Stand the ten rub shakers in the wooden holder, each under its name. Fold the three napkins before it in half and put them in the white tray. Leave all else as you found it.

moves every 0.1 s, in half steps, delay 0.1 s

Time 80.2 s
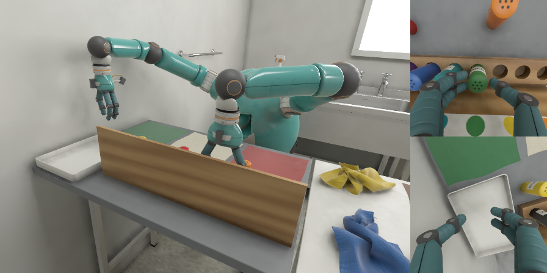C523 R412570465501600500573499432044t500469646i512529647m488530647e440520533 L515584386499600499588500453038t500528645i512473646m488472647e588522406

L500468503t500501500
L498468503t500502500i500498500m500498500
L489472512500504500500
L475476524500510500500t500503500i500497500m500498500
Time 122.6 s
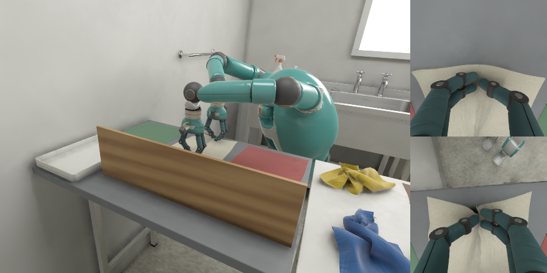C523 R517602496501600499588498452000t500493641i512510644m488510644e518528569 L493604454501600500412501548006t500512643i512489644m488488644e564536435

Rt500506498i500493498m500494498 Lt500501501i500499501m500499501
Rt500510496i500491497m500491497 Lt500490496i500508498m500508498
Rt500508497i500492498m500493498 Lt500480491i500515494m500515494
Rt500506498i500494498m500494498 Lt500478489i500518493m500518493
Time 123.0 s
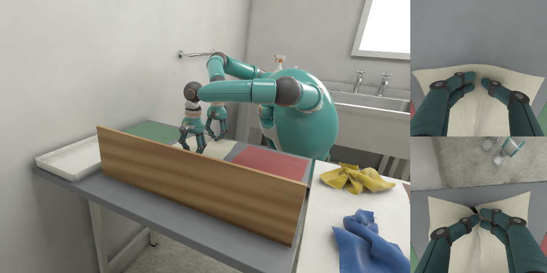C523 R517602496501600499588498452000t500493642i512510644m488509644e518528569 L493604454501600500412501548004t500510643i512489645m488488645e564536435

Rt500512494i500488496m500489496 Li500514494m500514494
Rt500516492i500485494m500486494 Lt500510506i500494504m500494504
Lt500505504i500498502m500497503
Rt500515492i500486494 Lt500510506i500494504m500494504
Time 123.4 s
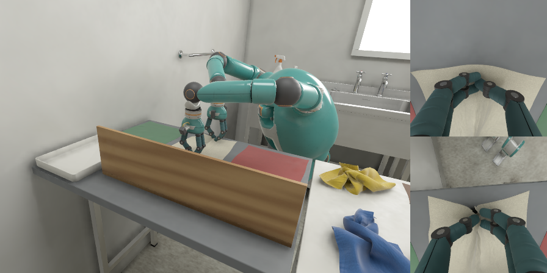C523 R517602496501600499588498452000t500493642i512509645m488509645e518528569 L493604454501600500412501548000t500504641i512495644m488494644e564536435

Rt500518490i500484493m500484493 Lt500500501i500500501m500500501
Lt500502502i500499502m500499502
Ri500483493 Lt500498501i500502501m500502501
Li500502501m500503501
Ri500483492m500483492 Lt500497501i500503501m500504501
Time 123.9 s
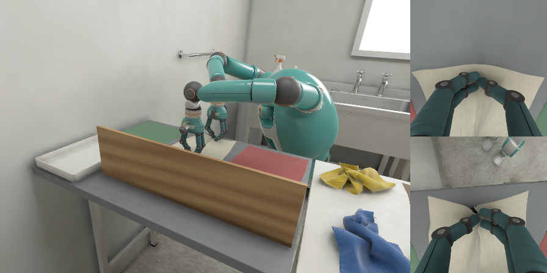C523 R517602496501600499588498452000t500493642i512509645m488509645e518528569 L493603454501600500412501548000t500508645i512494646m488493646e564536435

Rt500519489 Lt500496500i500504500m500505500
Lt500495500i500505500m500505500
Lt500496498i500503498m500504498
Lt500487493i500511495m500512495
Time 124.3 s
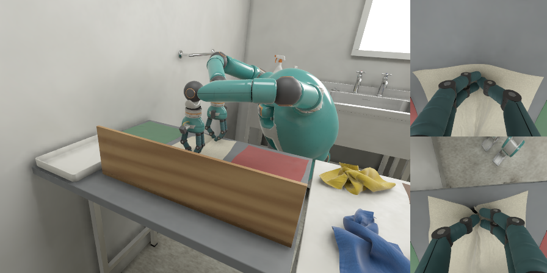C523 R517602496501600499588498452000t500493642i512509645m488509645e518528569 L493603454501600500412501548000t500505646i512496647m488495647e564536435

Lt500478486i500518490m500519490
Lt500476484i500520489m500520489
Lt500477486
Lt500479487
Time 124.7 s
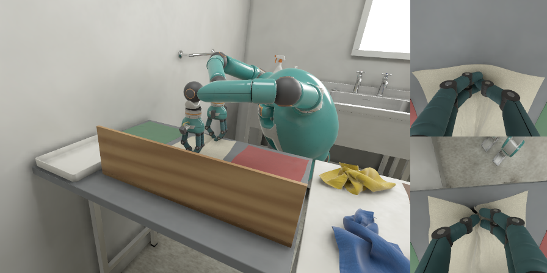C523 R517602496501600499588498452000t500493642i512509645m488509645e518528569 L493604454501600500412501548000t500501643i512499646m488499646e564536435

Lt500479487
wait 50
R500496500 L497494500
R500488500503500500500 L497486500t500480487i500518490m500517490
R500482500 L499486502t500488492i500510494m500509494
R500482500502500501500 L500490503t500498498i500501498m500502498
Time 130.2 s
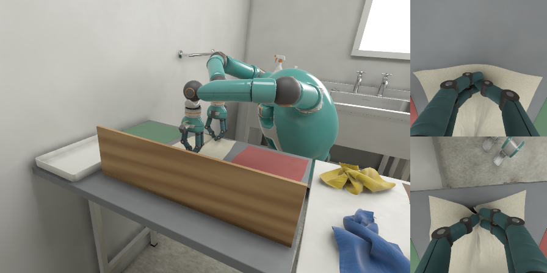C523 R517600496501600499588499452000t500493642i512509645m488509645e518527569 L492602454501600500412501548000t500500643i512500645m488499645e564536435

R498488499 L500494503t500515502i500486501m500486501
L499496502t500523502i500480501m500480501
Li500480502m500480502
Lm500487501
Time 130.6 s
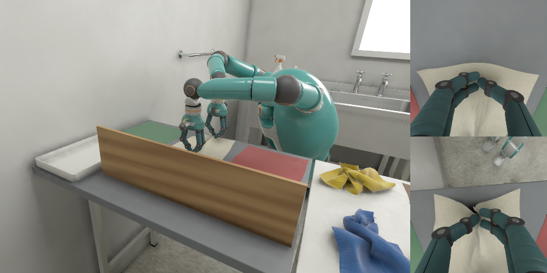C523 R517598496501600500588499452000t500493642i512509645m488509645e519526569 L493601454501600500412501548004t500511645i512490646m488490646e564535435

Li500494500
Lt500501500m500498500
hold
Lt500503500i500496500m500496500
hold
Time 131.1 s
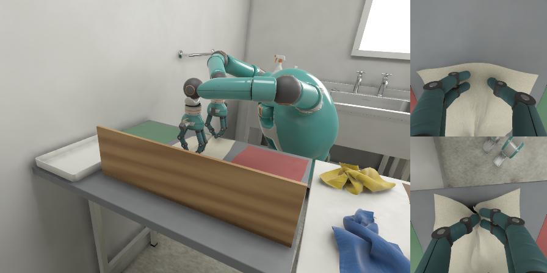C523 R517598496501600500588499452000t500493642i512509645m488509645e519526569 L492601454501600500412501548030t500524646i512477647m488477647e564535435

Lt500503500
hold
Lt500504500i500497500m500497500
Li500497500m500497500
Li500497500
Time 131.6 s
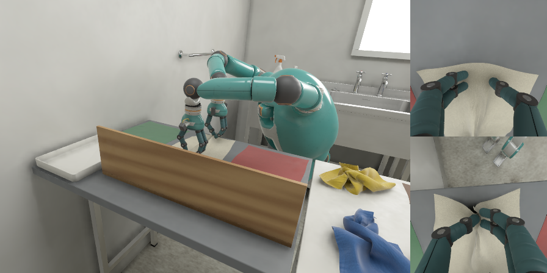C523 R517598496501600500588499452000t500493642i512509645m488509645e519526569 L492601454501600500412501548037t500528646i512473647m488473647e564535435

L500498500
Lt500503500i500497500m500497500
hold
hold
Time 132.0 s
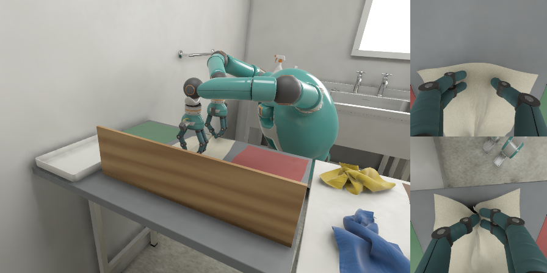C523 R517598496501600500588499452000t500493642i512509645m488509645e519526569 L492600454501600500412501548045t500532646i512470647m488470647e564535435

hold
Lt500502500i500498500m500498500
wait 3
Lt500501500i500499500m500499500
hold
Li500499500
hold
hold
L502508501
L502514504499500502500
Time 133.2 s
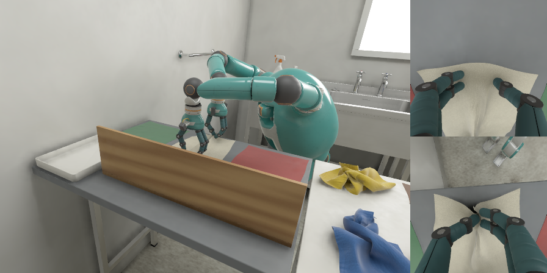C523 R517598496501600500588499452000t500493642i512509645m488509645e519526569 L492601454501600500412501548051t500535646i512466647m488467647e564535435

L503518502
L503516502
L503512502
Lm500499500
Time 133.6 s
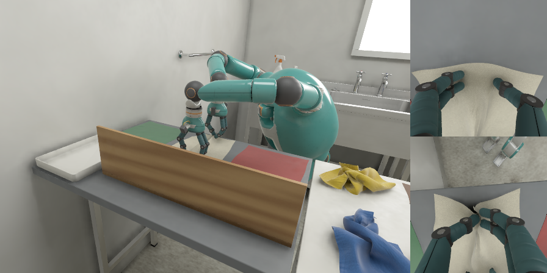C523 R517598496501600500588499452000t500493642i512509645m488509645e519526569 L493603455500600499412500548051t500535646i512467647m488467647e565536435

L500508503i500499500
hold
Lt500499500i500501500m500500501
Lt500493499i500505500m500505500
Lt500487497i500510498m500510498
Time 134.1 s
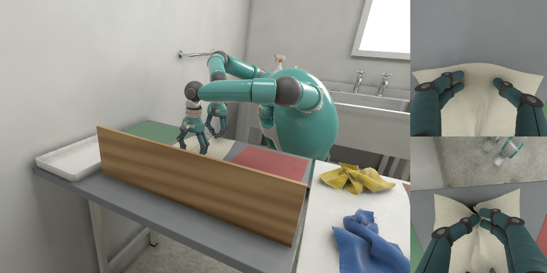C523 R517598496501600500588499452000t500493642i512509645m488509645e519526569 L493603455500600499413501548051t500535646i512466646m488466646e564536435

Lt500483496i500513498m500513498
Li500513498m500513498
Lt500494499i500507499
Lt500499501i500503500m500507500
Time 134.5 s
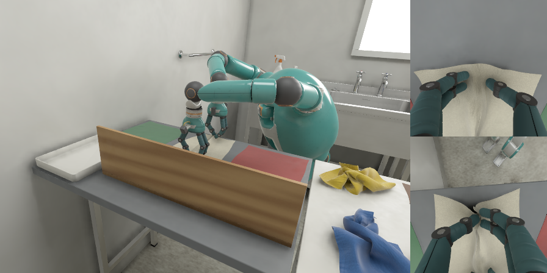C523 R517598496501600500588499452000t500493642i512509645m488509645e519526569 L493604455501600499412501548027t500519642i512477645m488473645e564536435

R500500500 Lt500503502i500499501m500503500
Lt500508503i500495502m500499501
Lt500510502i500493501m500497501
Lt500509502i500492502m500496502
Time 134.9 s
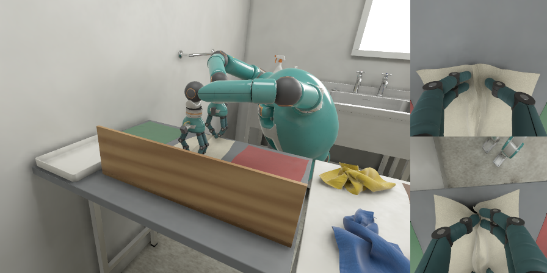C523 R517598496501600500588499452000t500493642i512509645m488509645e519526569 L493604455500600499412501548026t500521644i512479645m488475645e564536435

L500506500t500508501i500492501
Lt500504501i500496501m500498501
Li500497501m500499501
Lt500496499i500501500m500501500
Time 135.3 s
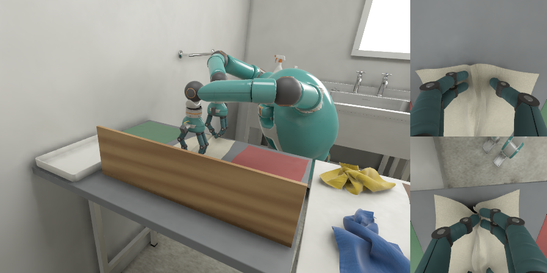C523 R517598496501600500588499452000t500493642i512509645m488509645e519526569 L493603455500600499412500548038t500529645i512474646m488474646e564536435

Lt500490498i500507499m500506499
Lt500484495i500511497m500511497
Li500511498
Lt500494499i500507499m500508499
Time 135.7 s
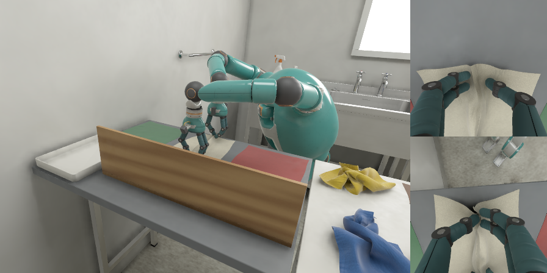C523 R517598496501600500588499452000t500493642i512509645m488509645e519526569 L493604455500600499412501548021t500518642i512480645m488479645e565536435

Lt500500502i500502501m500503501
Lt500503502i500500501
Lt500506502i500497501m500498501
Lt500508502i500494501m500495501
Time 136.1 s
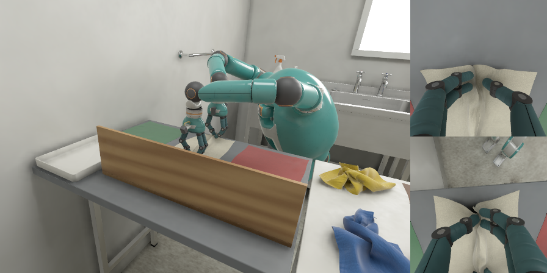C523 R517598496501600500588499452000t500493642i512509645m488509645e519526569 L493604455500600499412501548016t500516643i512483645m488482645e565536435

Lt500508503i500493502m500494502
L500506500t500507502i500493502m500494502
Lt500507502i500493502m500493502
Lt500505502i500496502m500495502
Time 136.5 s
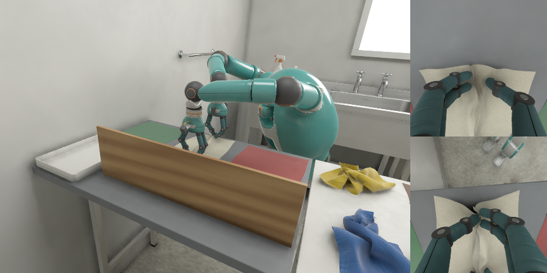C523 R517598496501600500588499452000t500493642i512509645m488509645e519526569 L493604455500600499412500548024t500521645i512480646m488480646e565536435

Li500496502
Lt500498499i500501500m500501500
Lt500487496i500509498m500509498
Lt500479491i500515495m500516495
hold
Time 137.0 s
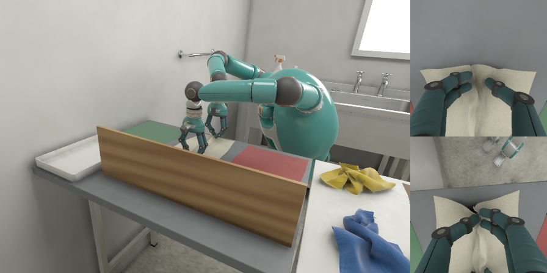C523 R517598496501600500588499452000t500493642i512509645m488509645e519526569 L493604455500600499412500548017t500516643i512482645m488482645e565536435

Lt500491497i500509497m500510497
Lt500501502i500502500m500502500
Lt500502503i500501501m500500501
Lt500506504i500498502m500497502
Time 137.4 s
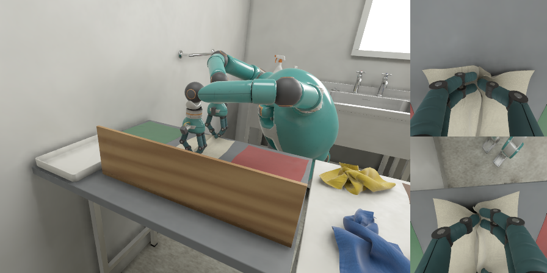C523 R517598496501600500588499452000t500493642i512509645m488509645e519526569 L493604455500600499412500548000t500507640i512489643m488490643e565536435

Lt500512506i500494504m500492504
Lt500513505i500493504m500491504
L500506500t500503502i500497502m500497502
Lt500494498i500502499m500503499
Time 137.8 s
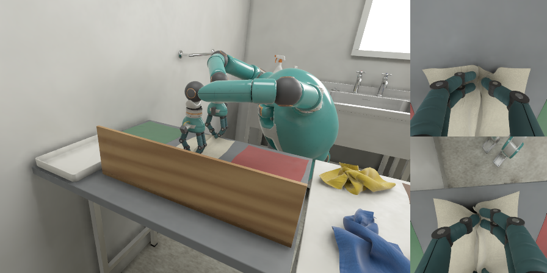C523 R517598496501600500588499452000t500493642i512509645m488509645e519526569 L493604455500600499412500548010t500514645i512487646m488487646e565536435

Lt500488495i500507497m500507497
Lt500490496i500506498m500507498
Lt500488495i500509497m500510497
Lt500487494i500512496m500512496
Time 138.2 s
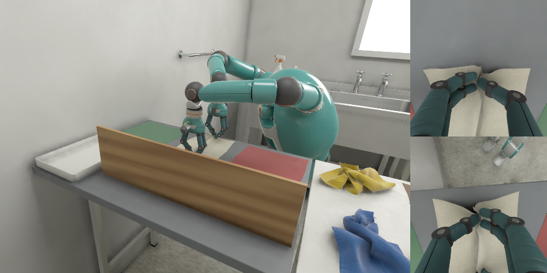C523 R517598496501600500588499452000t500493642i512509645m488509645e519526569 L493604455500600499412500548000t500506642i512490644m488491644e565536435

Lt500484492i500514494m500514494
Lt500485491i500514494m500515494
Lt500484491i500514494m500515494
hold
Li500515494
Lm500516493
hold
Li500515493
Lt500483490
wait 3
R497496500 L497498500
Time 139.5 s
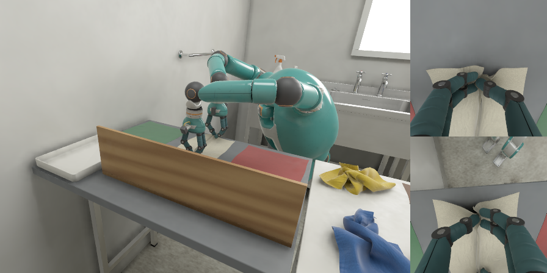C523 R517598496501600500588499452000t500493642i512509645m488509645e519526569 L493604455500600499412501548000t500504642i512492644m488492644e565536435

R497490500 L497490500
R500482500 L499474502i500515493e499484504
R500476500 L500462500502498501500e505478503
R499472502500500503500 L500456500
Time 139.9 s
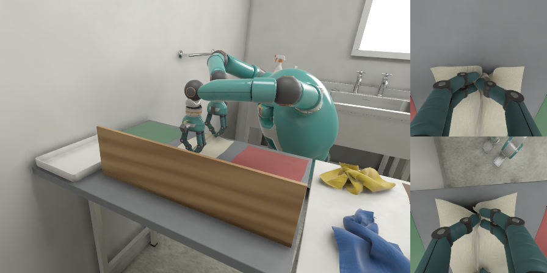C523 R517596496501600500588499452000t500493642i512509645m488509645e519525569 L493601455500600500412500548000t500504642i512493644m488493644e565535435

R497468500e510476503 L500454500
R496462499 L498452499
R497456498500500503500 L497448498500500503500
R495450497499502504500 L494448498499500504500
